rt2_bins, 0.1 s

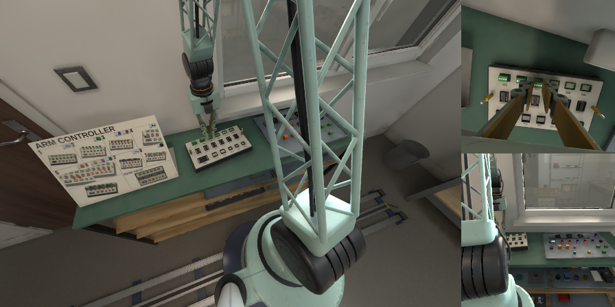R 611 121 904, 0 0 -100, 14 -99 0, 21. Base. Camera 49 187 1495, 55 -18 -82, -31 -95 0

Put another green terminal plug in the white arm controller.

0 128 128 126 128 128 128 239 128 128 128
